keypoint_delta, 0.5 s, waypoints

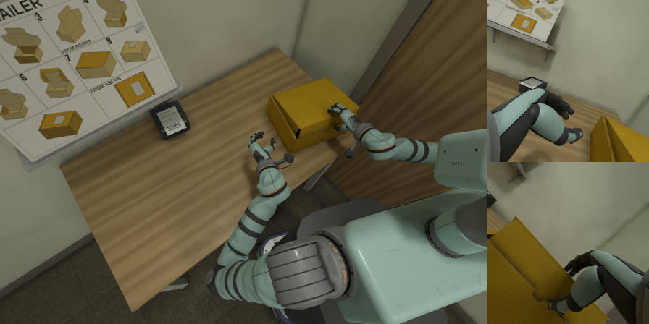R 344 740 516, -22 83 51, -36 -56 75, 52, tips 13 7 104, 18 72 105, 4 72 105. L 97 702 413, 44 41 80, 88 0 -48, 26, tips 13 -20 105, 18 -59 106, 4 -59 105. Base. Camera 897, 3 91 42, 100 -3 0

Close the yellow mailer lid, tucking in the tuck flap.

R496502507511504476510524476t500500500i500498500m499499500 L500500500504500498496500502t500500500i500499500m500500500 B500500500
